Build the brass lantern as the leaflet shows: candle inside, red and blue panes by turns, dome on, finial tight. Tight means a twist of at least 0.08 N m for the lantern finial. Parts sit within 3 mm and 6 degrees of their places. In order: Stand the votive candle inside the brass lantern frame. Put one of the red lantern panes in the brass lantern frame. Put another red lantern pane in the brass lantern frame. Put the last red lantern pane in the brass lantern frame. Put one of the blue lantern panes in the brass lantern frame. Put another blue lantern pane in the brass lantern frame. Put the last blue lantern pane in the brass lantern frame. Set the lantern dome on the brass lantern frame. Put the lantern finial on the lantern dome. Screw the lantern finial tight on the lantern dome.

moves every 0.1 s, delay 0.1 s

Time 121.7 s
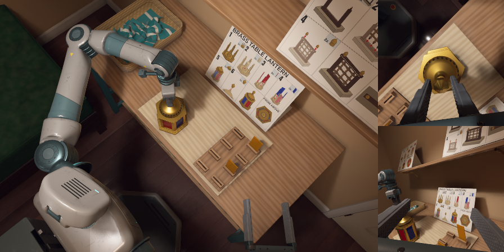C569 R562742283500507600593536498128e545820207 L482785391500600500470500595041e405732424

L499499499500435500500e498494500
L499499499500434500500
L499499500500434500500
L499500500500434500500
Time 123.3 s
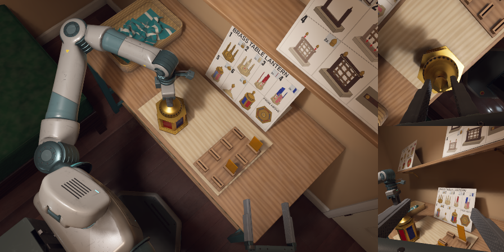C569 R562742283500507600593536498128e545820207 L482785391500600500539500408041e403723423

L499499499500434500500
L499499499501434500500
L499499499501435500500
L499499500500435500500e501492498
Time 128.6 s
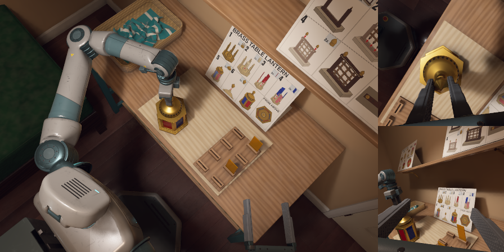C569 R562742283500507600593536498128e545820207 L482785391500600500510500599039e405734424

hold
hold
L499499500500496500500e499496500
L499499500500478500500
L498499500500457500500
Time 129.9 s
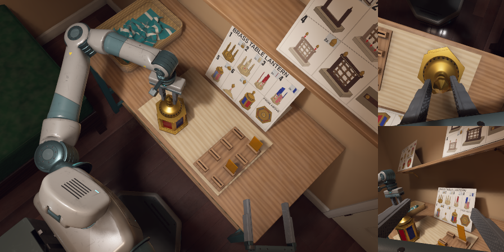C569 R562742283500507600593536498128e545820207 L482785391500600500402500519040e405729423

L499499499500435500500
L499499500500434500500e500493499
L499499500500434500500
L499499499500434500500
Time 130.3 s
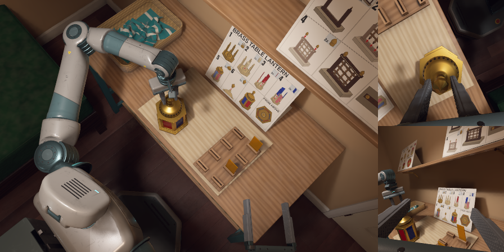C569 R562742283500507600593536498128e545820207 L482785391500600500417500444040e404726423

L498500499500434500500
L499500499500434500500e499493499
L499499500500435499500
L499499500500435499500
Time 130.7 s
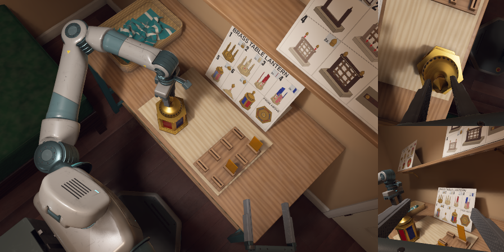C569 R562742283500507600593536498128e545820207 L482785391500600500481499402040e404724423

L499499500500435500500
L499499500500434500500e501491498
L499499499500434500500
L499499499500434500500
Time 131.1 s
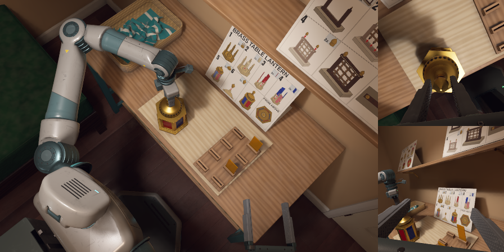C569 R562742283500507600593536498128e545820207 L482785391500600500556500417040e403721422

L498499499500435500500
L499499500500435500500e501491498
L499499500500434500500
L499499499500434500500
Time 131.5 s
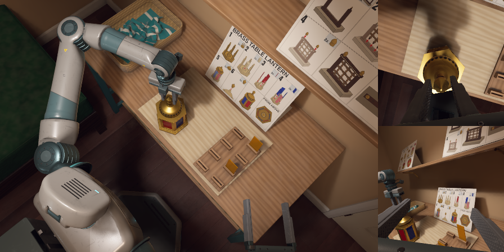C569 R562742283500507600593536498128e545820207 L482785391500600500598500481040e403719422

L499499499500434500500
L499499499500438500500e501492498
L499499500500456500500
hold
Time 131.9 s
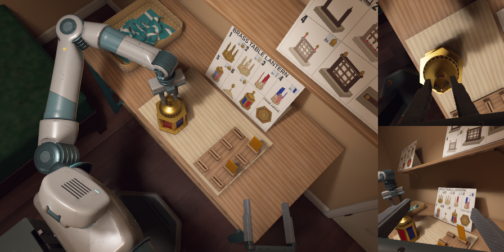C569 R562742283500507600593536498128e545820207 L482785391500600500584500554040e402716421

hold
hold
hold
L499500500500500500482
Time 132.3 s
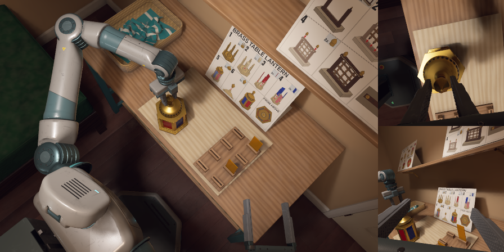C569 R562742283500507600593536498128e545820207 L482785391500600500577500564040e402716421

hold
hold
L499499499
L499499499500512500500
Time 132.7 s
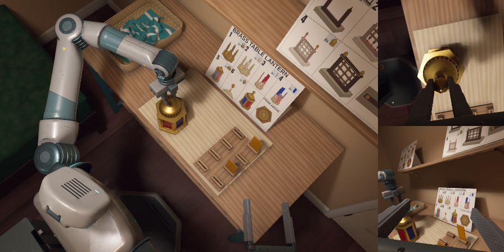C569 R562742283500507600593536498128e545820207 L482785391500600500577500564028e402716421

L499499499500532500500
L499499499500552500504
L499499499500562500500e502508502
L499499499500565500500
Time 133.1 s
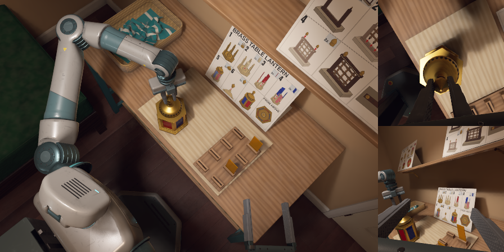C569 R562742283500507600593536498128e545820207 L482785391500600500598500520029e403718422

L499499499500566500500
L499500499500566500500e501508502
L499500499500566500500
L499500499500565500500
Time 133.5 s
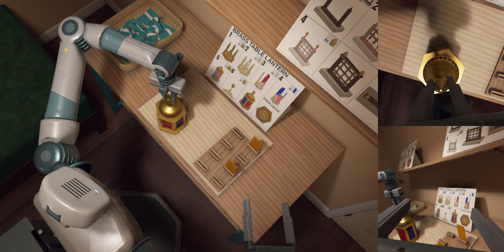C569 R562742283500507600593536498128e545820207 L482785391500600500583500444029e403720422

L499500499500565500500
L499500499500566500500e500508502
L499500499499566500500
L499500499500566500500
